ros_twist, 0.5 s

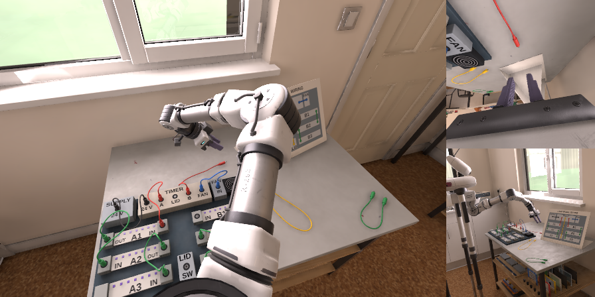R 809 -166 127, 4 -68 -73, 100 6 0, 26. Base. Camera 249 -23 656, 70 -20 -69, -28 -96 0

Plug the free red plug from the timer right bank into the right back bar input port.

twist: {linear: {x: 0.000, y: 0.007, z: -0.108}, angular: {x: -0.18, y: -0.02, z: 0.20}}
gripper: {position: 0.026}
cmd_vel: {linear: {x: 0.000, y: 0.000}, angular: {z: 0.000}}
